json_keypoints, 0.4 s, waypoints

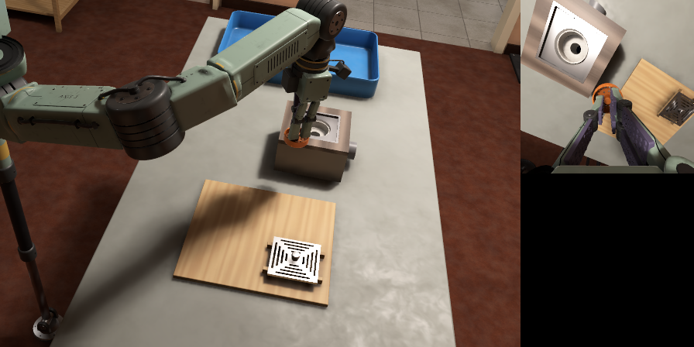R 763 165 147, -1 0 -100, 51 -86 -1, 9. Base. Camera 770 -752 834, -6 74 -67, 98 17 10
{"arm": {"points": [764.4, 165.2, 267.2, 755.9, 178.0, 147.3, 770.6, 152.9, 147.1]}, "base": [0.0, 0.0, 0.000]}

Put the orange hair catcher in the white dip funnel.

{"arm": {"points": [796.7, 253.3, 262.6, 788.1, 264.1, 142.7, 804.6, 243.5, 142.5]}, "base": [-0.1, 0.0, 0.000]}
